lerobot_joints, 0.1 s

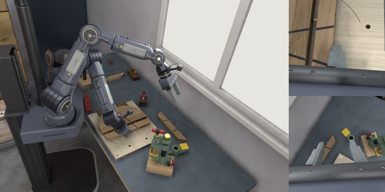R joints -44 47 -66 77 6 44 30, 631 -288 329, 45 -35 -82, -62 -78 0, 55. L joints -59 85 2 67 -59 59 115, 421 -224 42, 52 24 -82, 30 -95 -8, 0. Torso joints 586. Base. Camera 173 -1098 1020, 26 74 -61, 96 -27 9
{"right_j1.pos": -43.5, "right_j2.pos": 47.1, "right_j3.pos": -66.2, "right_j4.pos": 76.9, "right_j5.pos": 6.1, "right_j6.pos": 44.4, "right_j7.pos": 30.4, "right_grip.pos": 50, "left_j1.pos": -58.6, "left_j2.pos": 85.4, "left_j3.pos": 2.1, "left_j4.pos": 66.9, "left_j5.pos": -58.8, "left_j6.pos": 59.3, "left_j7.pos": 114.9, "left_grip.pos": 0, "t1.pos": 585.5, "forward.pos": 0.0, "left.pos": 0.0, "turn_left.pos": 0.0}

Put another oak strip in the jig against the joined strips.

{"right_j1.pos": -43.5, "right_j2.pos": 47.1, "right_j3.pos": -66.3, "right_j4.pos": 76.9, "right_j5.pos": 6.1, "right_j6.pos": 44.4, "right_j7.pos": 30.4, "right_grip.pos": 50, "left_j1.pos": -58.6, "left_j2.pos": 84.6, "left_j3.pos": 1.7, "left_j4.pos": 68.9, "left_j5.pos": -59.0, "left_j6.pos": 58.5, "left_j7.pos": 115.8, "left_grip.pos": 0, "t1.pos": 585.5, "forward.pos": 0.1, "left.pos": 0.0, "turn_left.pos": 0.0}
